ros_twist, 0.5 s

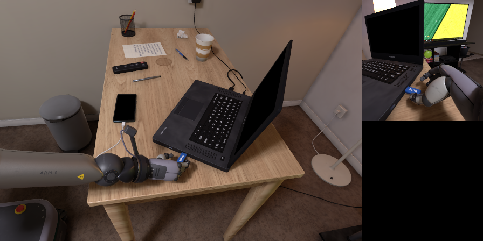R 781 -54 39, 50 63 -59, 82 -57 9, 24, tips 13 14 104, 12 64 106, 5 37 62, -8 34 55. Camera 698 -376 522, 17 69 -71, 98 -17 7

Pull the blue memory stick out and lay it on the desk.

twist: {linear: {x: 0.019, y: 0.026, z: -0.037}, angular: {x: 0.00, y: 0.00, z: 0.00}}
gripper: {position: 0.024}
thumb: {thumb_x: 0.000, thumb_y: 0.000, thumb_z: 0.000}
index: {index_x: 0.000, index_y: 0.000, index_z: 0.000}
middle: {middle_x: 0.000, middle_y: 0.000, middle_z: 0.000}
ring: {ring_x: 0.000, ring_y: 0.000, ring_z: 0.000}
